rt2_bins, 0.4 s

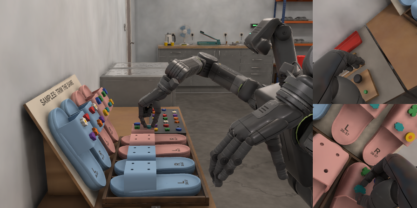R 536 -186 87, 0 1 -100, 100 -1 0, 5, tips 16 33 124, 15 61 125, 7 44 67, -10 42 60, -21 40 54. L 358 419 185, 0 0 -100, -100 0 0, 96, tips 15 12 123, 21 -106 124, 4 -106 125, -13 -107 122, -28 -104 102. Base. Camera 530 908 432, -2 -97 -24, -100 2 0

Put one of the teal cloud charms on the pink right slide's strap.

0 128 128 128 128 128 128 231 128 122 129 127 134 129 128 128 128 128 128 128 128 128 128 128 128 128 128 128 128 0 128 128 128 128 128 128 128 128 128 128 128 128 128 128 128 128 128 128
